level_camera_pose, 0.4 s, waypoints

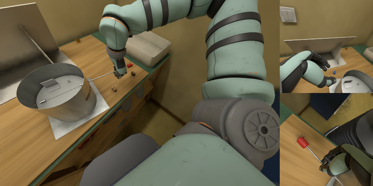R -75 332 316, -44 78 45, 46 63 -63, 1, tips 13 33 104, 18 47 104, 3 47 105. L -388 149 104, 57 66 48, 76 -20 -62, 27, tips 12 -20 105, 17 -59 105, 3 -59 105. Base. Head -32 49. Camera 433, 10 85 51, 99 -11 0
R481583329456578545546563437001t500500500i500500500m500500500 L403537276557566548576480438027t500500500i500500500m500500500 B500500500 E500500

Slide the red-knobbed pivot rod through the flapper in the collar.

R482581329461578549548563439000t500501499m500499500 L403537276557566548576480438026i500499499
